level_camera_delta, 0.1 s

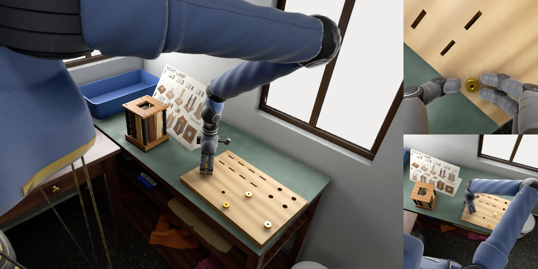R 62 822 964, -1 100 0, -8 0 -100, 32, tips 0 -28 159, 15 26 160, -15 26 160. Camera 1611, 3 56 83, 100 -5 0

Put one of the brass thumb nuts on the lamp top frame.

R500500500500500500497t500503500i500498500m500498500
